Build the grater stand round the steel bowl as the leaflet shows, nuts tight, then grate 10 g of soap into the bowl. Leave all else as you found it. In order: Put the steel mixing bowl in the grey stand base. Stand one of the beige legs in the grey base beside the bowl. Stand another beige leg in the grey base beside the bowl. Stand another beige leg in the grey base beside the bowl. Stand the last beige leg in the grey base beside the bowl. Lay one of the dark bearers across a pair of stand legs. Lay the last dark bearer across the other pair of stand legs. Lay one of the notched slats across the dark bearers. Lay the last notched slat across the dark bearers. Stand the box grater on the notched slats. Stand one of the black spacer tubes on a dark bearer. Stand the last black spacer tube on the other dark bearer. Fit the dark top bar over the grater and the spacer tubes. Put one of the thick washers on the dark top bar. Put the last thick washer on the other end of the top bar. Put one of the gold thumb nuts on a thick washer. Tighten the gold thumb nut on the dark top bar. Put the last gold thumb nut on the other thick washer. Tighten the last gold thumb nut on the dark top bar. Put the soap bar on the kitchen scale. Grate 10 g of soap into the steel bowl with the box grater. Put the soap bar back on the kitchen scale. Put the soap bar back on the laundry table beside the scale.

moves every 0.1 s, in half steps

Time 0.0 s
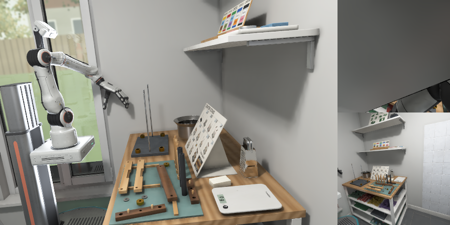C512 R398582699500600500600500500136t521485675i530648677m506649678r482650673l460647646e325490603

R501498497
R503492496
R506480494
R510458490
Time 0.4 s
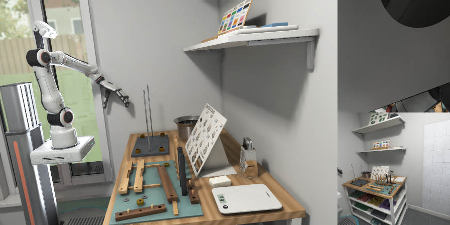C512 R399579698500600499600500500136t521485675i530648677m506649678r482650673l460647646e325490602

R518434483498502501500
R522416478497502502500
R523408476
R524406473498500501500
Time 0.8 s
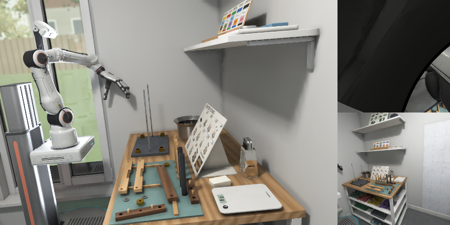C512 R403561694501600498600499500136t521484675i530649677m506649678r482650673l460647646e322491599

R527400471498502505500
R527400471
R529402470
R529402466
